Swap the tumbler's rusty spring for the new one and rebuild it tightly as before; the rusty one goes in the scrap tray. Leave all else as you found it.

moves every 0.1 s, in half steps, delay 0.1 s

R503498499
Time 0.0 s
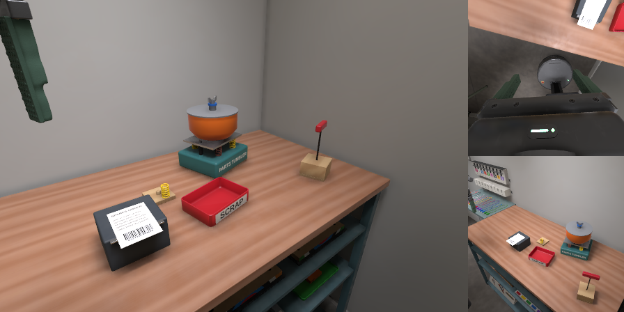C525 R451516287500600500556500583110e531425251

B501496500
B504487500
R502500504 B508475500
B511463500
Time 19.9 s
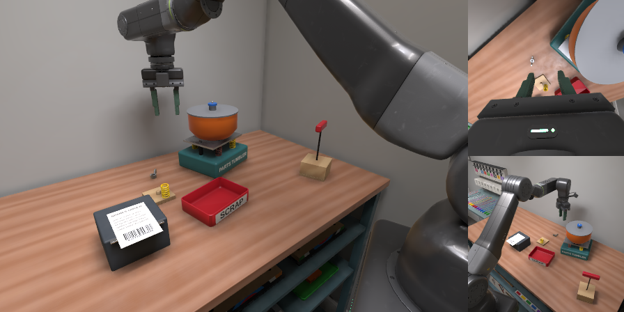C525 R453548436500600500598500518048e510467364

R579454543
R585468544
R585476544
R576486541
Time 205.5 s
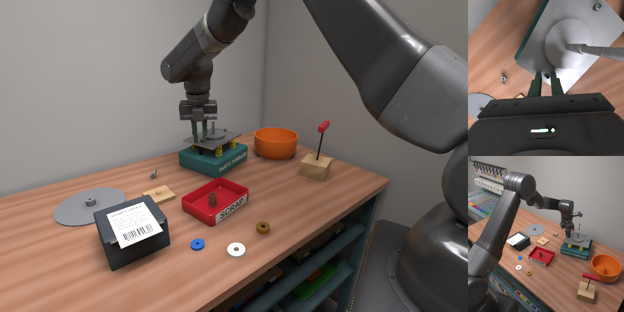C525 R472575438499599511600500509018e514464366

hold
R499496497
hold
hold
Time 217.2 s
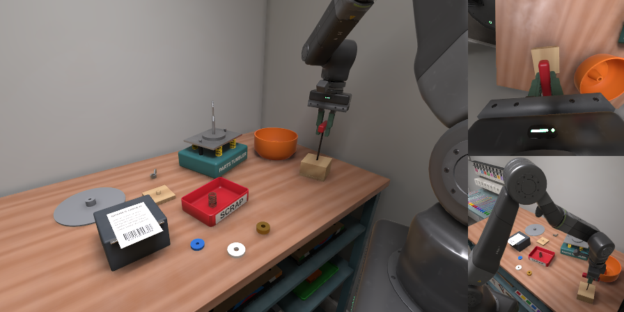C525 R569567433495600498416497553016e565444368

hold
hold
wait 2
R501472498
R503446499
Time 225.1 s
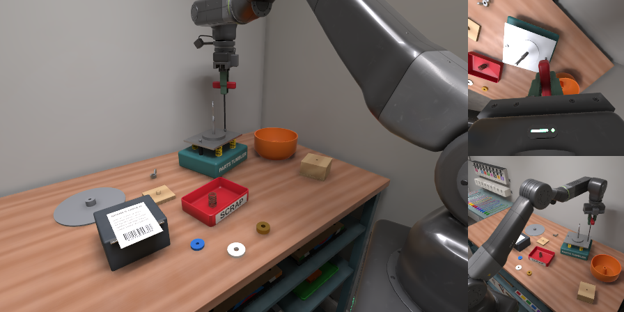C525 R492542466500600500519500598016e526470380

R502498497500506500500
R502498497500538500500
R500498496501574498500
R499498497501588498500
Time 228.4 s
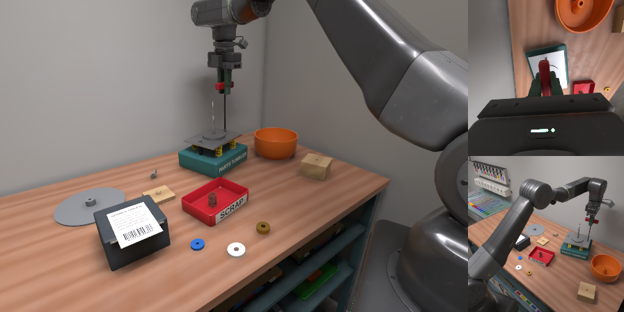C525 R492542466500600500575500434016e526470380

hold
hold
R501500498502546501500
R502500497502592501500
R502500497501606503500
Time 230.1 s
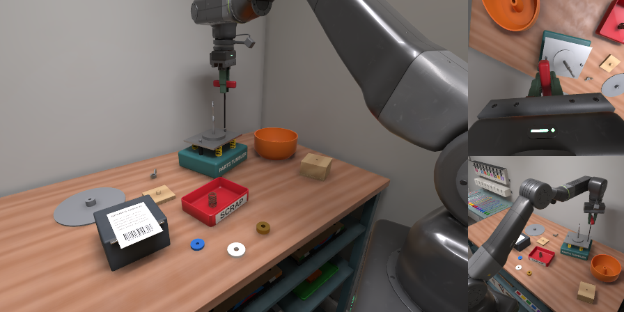C525 R492541466500600500479500402016e526469380

R501498498500396500500
R502498497500396500500
R500496496500396500500
R499498497502394501500
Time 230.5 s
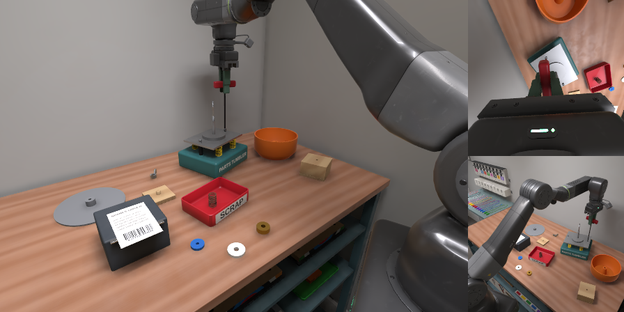C525 R492541466500600500555500417016e526470380

R499500497502394501500
R502498497501396498500
R502496497501396498500
R499498497500394500500
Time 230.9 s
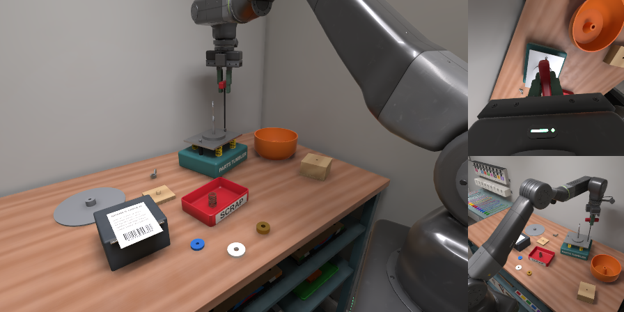C525 R492541466500600500600500492016e526470380

R499498497500394500500
R500498496500396500500
R500498496500396500500
R502498497500396500500
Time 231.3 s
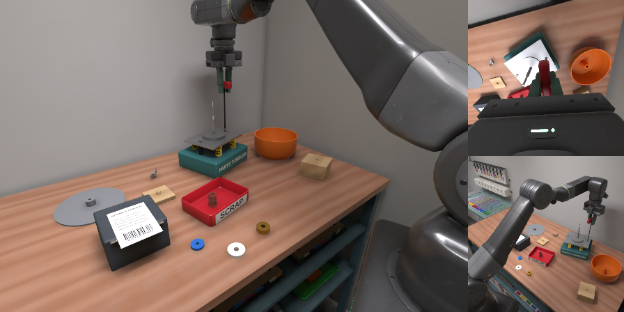C525 R491541466500600500581500559016e526470380

R501498498502396501500
R501498498502394501500
R500498496501394498500
R500498496501396498500
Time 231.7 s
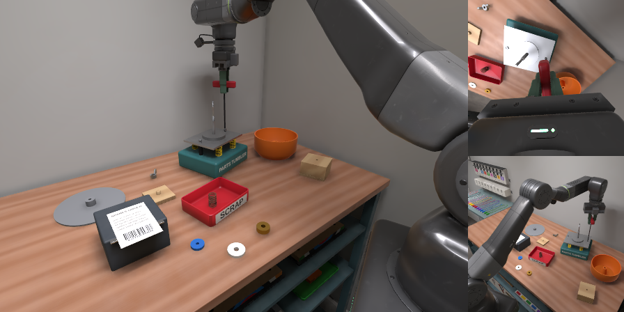C525 R492541466500600500503500600016e526470380

R500498496500396500500
R502498497500394500500
R501498498502394501500
R501498498502396501500
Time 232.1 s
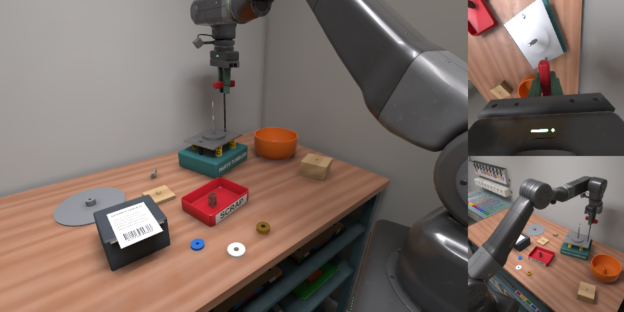C525 R492541465500600500438500578016e526470380

R502498497500404500500
R502504497500440500500
R500508496500480500500
R499506497
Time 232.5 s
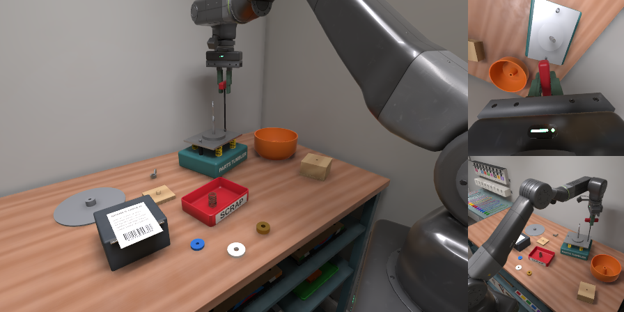C525 R492542466500600500403500524016e526469380

hold
R501500498
hold
R501500498502506501500
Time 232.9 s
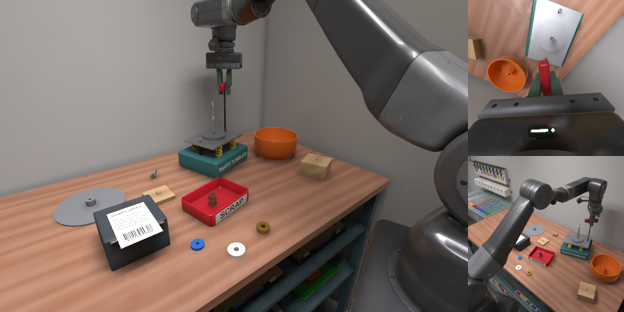C525 R492542466500600500403500523016e526470380

R499500497500544500500
R499500497500586500500
R499500497500602500500
R500500496502604501500
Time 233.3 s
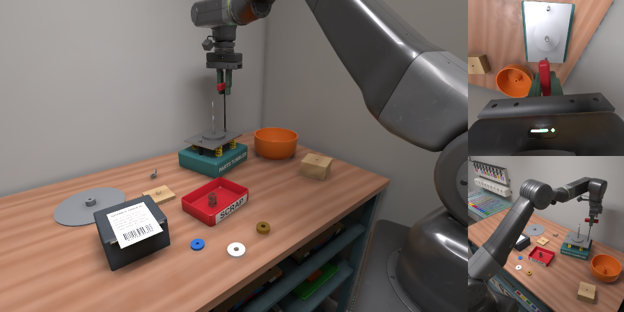C525 R492542466500600500421500561016e526470380

R500500496500606500500
R499500497500606500500
R501500498500604500500
R501500498500604500500
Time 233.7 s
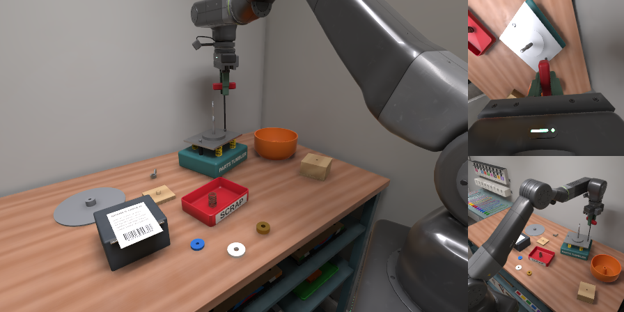C525 R491542465500600500489500599016e526470380

R501500498500606500500
R499500497500606500500
R499500497500604500500
R499500497500604500500
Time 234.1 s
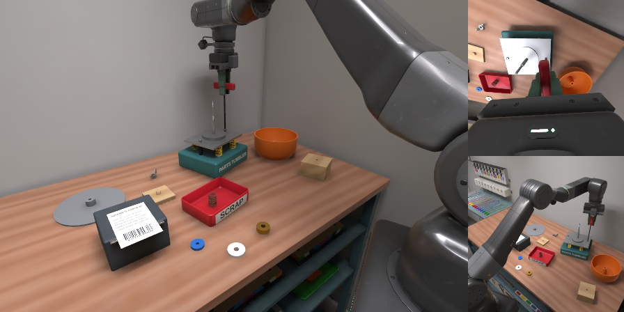C525 R491542466500600500564500577016e526470380

R501500498500604500500
R502500497502604501500
R502500497502606501500
R501500498500606500500
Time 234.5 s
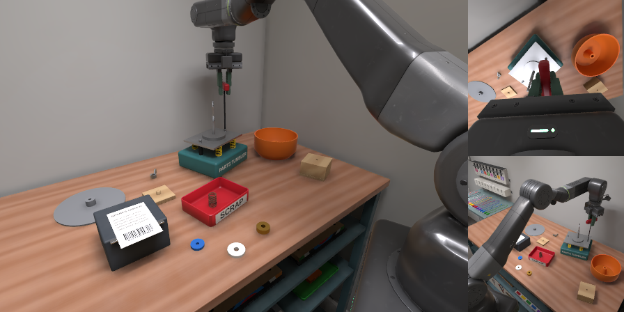C525 R492542466500600500598500518016e526470380

R501500498500604500500
R501500498500604500500
R501500498500604500500
R499500497500604500500
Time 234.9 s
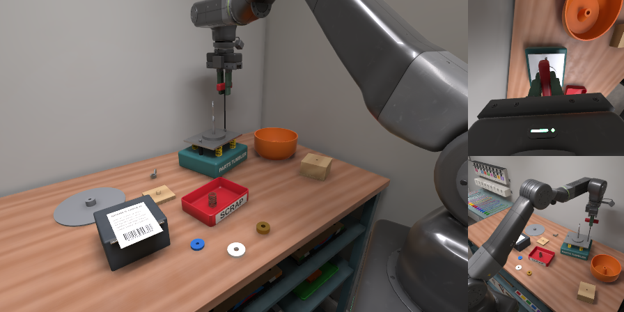C525 R492542466500600500581500441016e526470380

R500500496502606501500
R500500496502606501500
R501500498500604500500
R501498498500596500500
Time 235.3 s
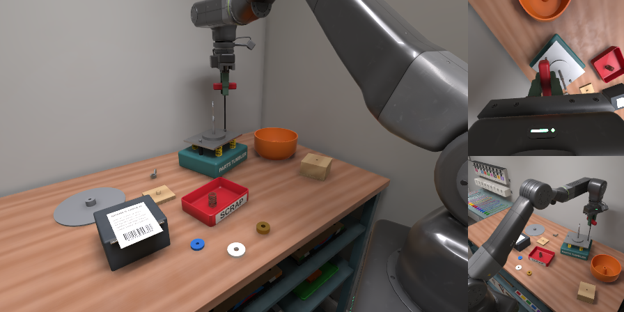C525 R492542466500600500503500400016e526470381

R502492497502554501500
R500486496502502501500
R499486497500450500500
R499494497500414500500
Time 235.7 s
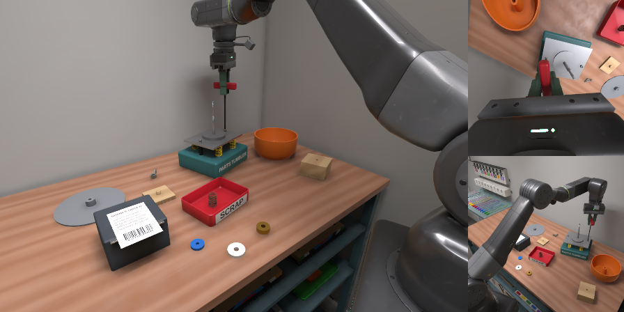C525 R492541466500600500474500404016e526469380

R501498498500398500500
R501496498500396500500
R502498497500396500500
R500498496500396500500
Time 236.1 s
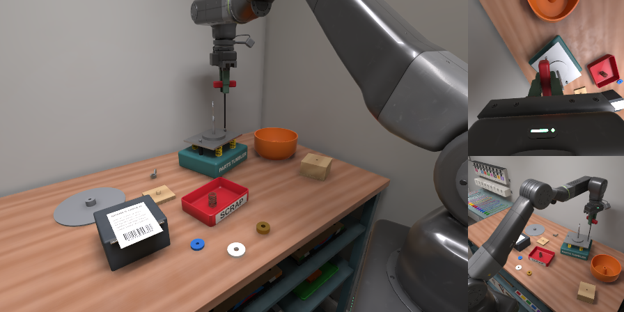C525 R492541466500600500553500415016e526470380

R499498497502396501500
R499498497500394500500
R502498497500394500500
R500498496500396500500
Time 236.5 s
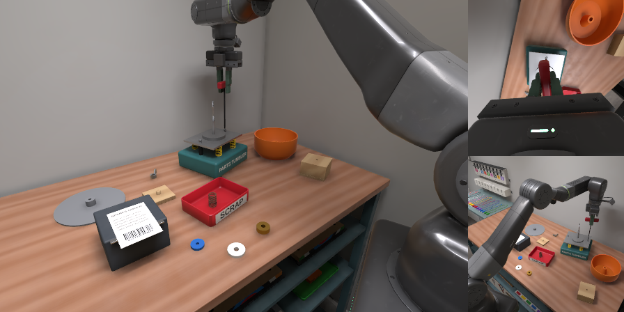C525 R491541466500600500595500470016e526470380

R500496496500396500500
R499498497501394498500
R501500498502394501500
R502498497502396501500
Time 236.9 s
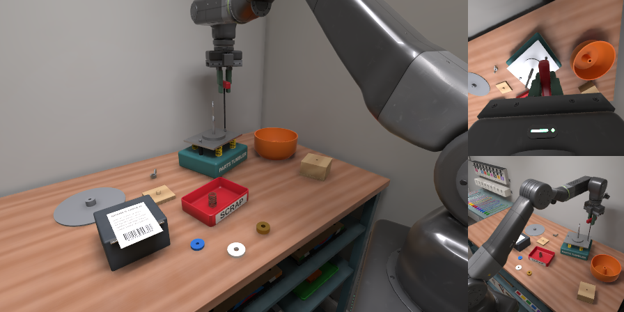C525 R491541466500600500582500557016e526470380

R502496497500396500500
R500498496501394498500
R499500497501396498500
R500498496500396500500
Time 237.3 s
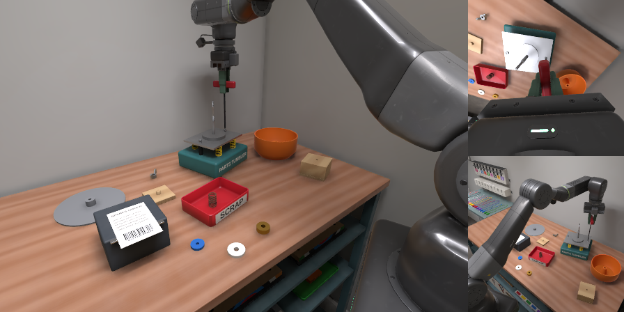C525 R492541466500600500526500597016e526470380

R502498497500394500500
R502496497500396500500
R501498498500396500500
R501498498500394500500
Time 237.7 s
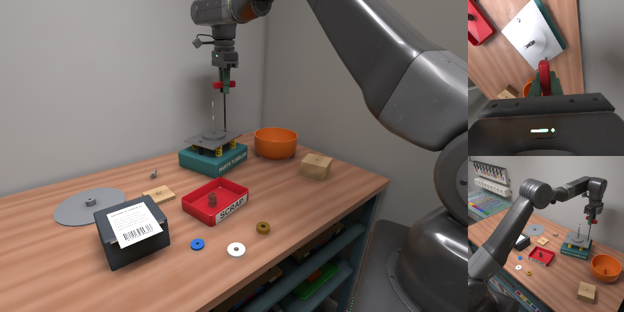C525 R492541465500600500441500580016e526470380

R502498497502394501500
R502496497502396501500
R502498497500396500500
R499500497500402500500
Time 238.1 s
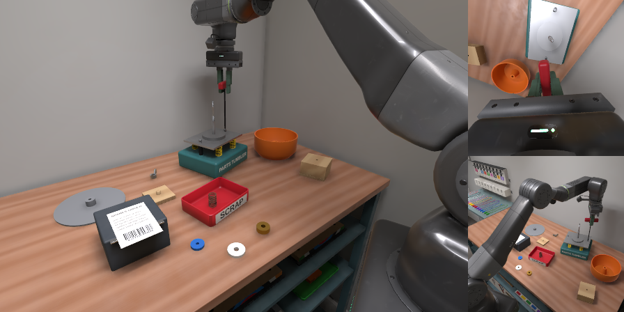C525 R492541465500600500403500523016e526469380

R499504497500440500500
R500508496500480500500
R502506497
hold
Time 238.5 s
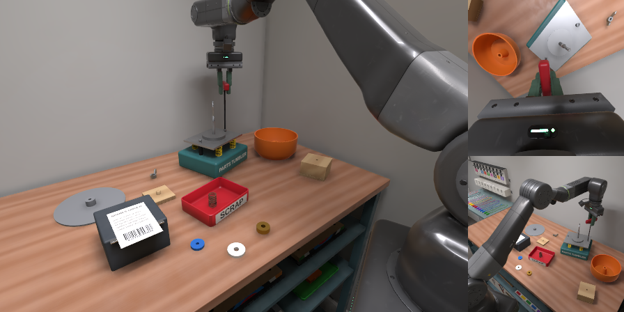C525 R492542465500600500403500476016e526470380

R501500498
hold
R499500497500508500500
R499500497500544500500
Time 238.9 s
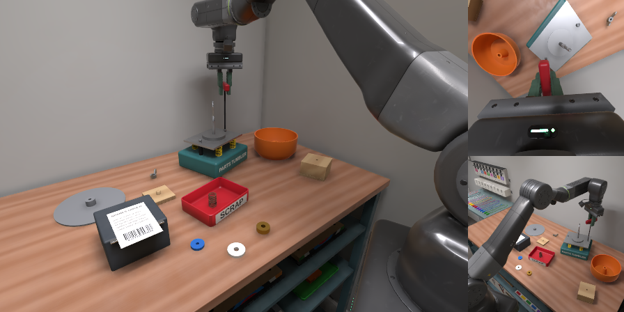C525 R492542466500600500403500476016e526470380

R500500496502584501500
R500500496502602501500
R499500497500606500500
R501500498500606500500
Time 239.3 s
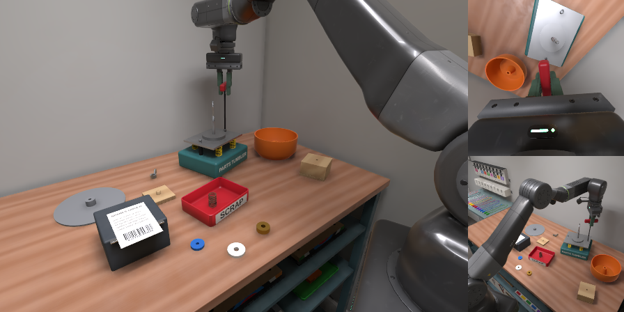C525 R492542465500600500408500538016e526470380

R501500498500604500500
R501500498500604500500
R499500497500606500500
R499500497500606500500
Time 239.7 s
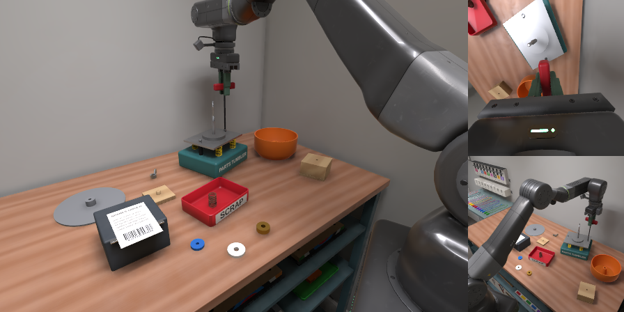C525 R492542466500600500454500589016e526470380

R499500497500604500500
R501500498500604500500
R501500498500604500500
R501500498500606500500
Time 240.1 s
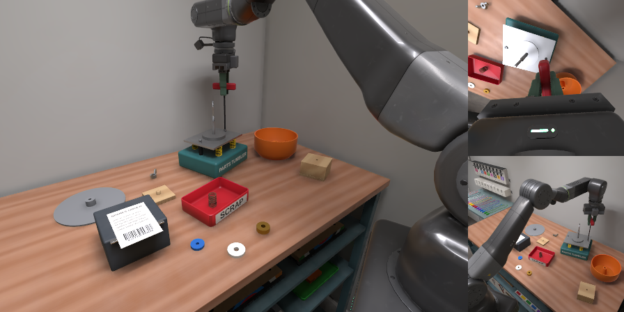C525 R492543466500600500542500591016e526470380

R499500497500606500500
R500500496500604500500
R500500496500604500500
R501500498500606500500
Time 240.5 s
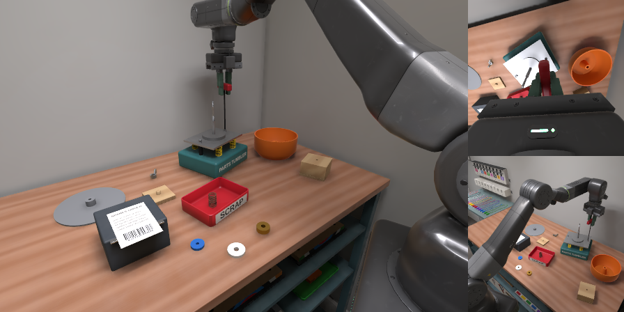C525 R492543466500600500594500533016e526470380

R501500498500606500500
R501500498500604500500
R502500497502604501500
R502500497502604501500
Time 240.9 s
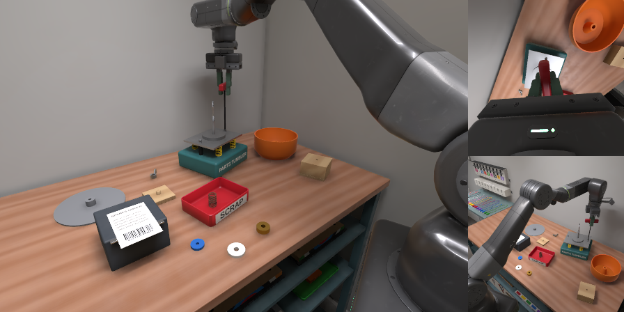C525 R492543466500600500589500455016e526470380

R501500498500604500500
R499500497500606500500
R499500497500606500500
R502500497502604501500
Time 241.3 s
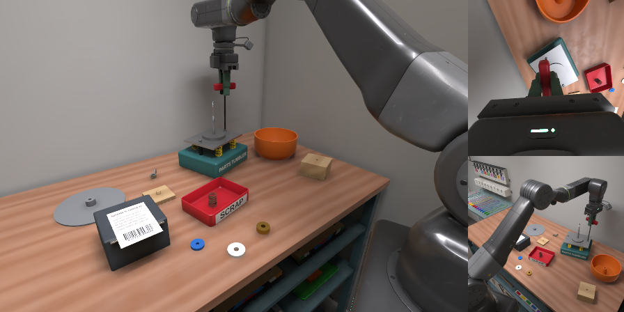C525 R492543466500600500538500408016e526470381

R502498497502596501500
R501492498500556500500
R499486497500504500500
R499486497502450501500
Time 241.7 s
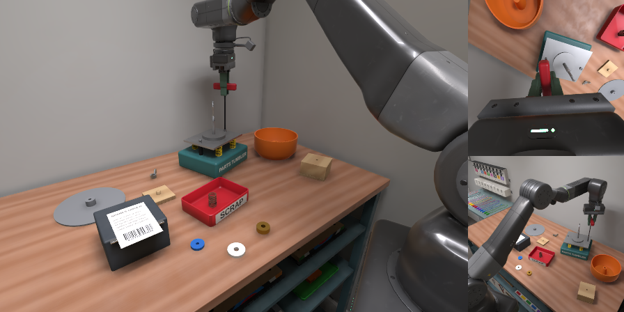C525 R492542466500600499476499403016e526470380

R500492496502412501500
R502498497500398500500
R501500498500396500500
R501498498500396500500
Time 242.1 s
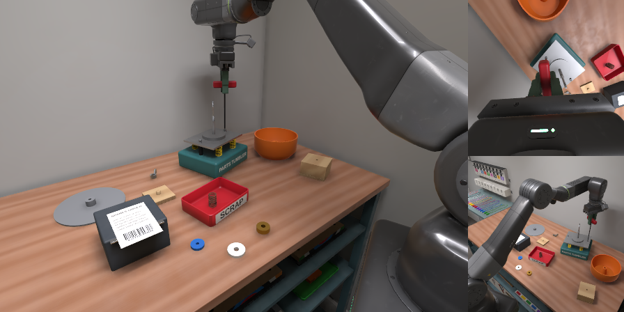C525 R492541466500600500540500408016e526470380

R500498496501396498500
R500498496501394498500
R500498496500394500500
R499498497500396500500
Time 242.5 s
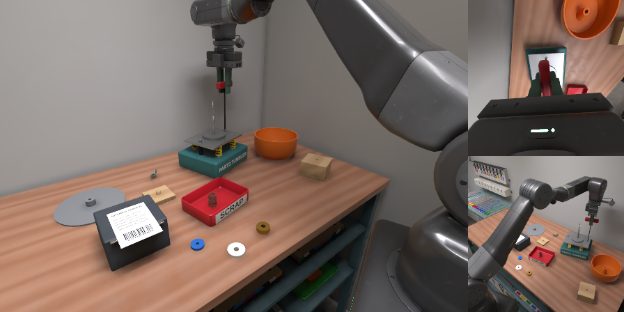C525 R492541466500600500590500456016e526470380

R501498498500396500500
R500498496500396500500
R500498496500396500500
R500496496500394500500
